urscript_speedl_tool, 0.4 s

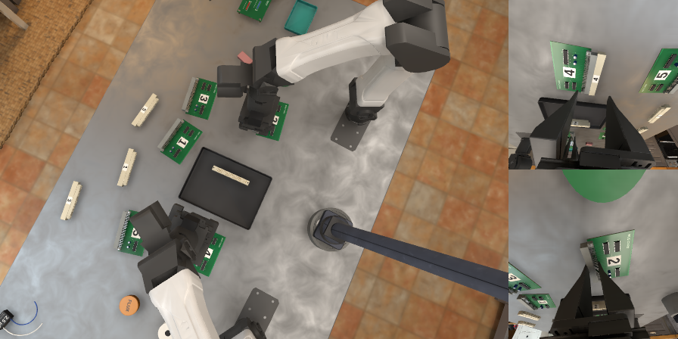R 19 849 274, -8 96 -26, 96 0 -28, 17. L -150 811 -43, 6 96 27, -91 -6 41, 50. Camera 866, 0 99 15, 100 0 0

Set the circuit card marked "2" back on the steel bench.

speedl(in_tool([0.000, 0.001, 0.000, 0.00, 0.00, 0.00]), a=5) # right
rq_move(152) # right
speedl(in_tool([0.000, 0.000, 0.000, 0.00, 0.00, 0.00]), a=5) # left
rq_move(86) # left
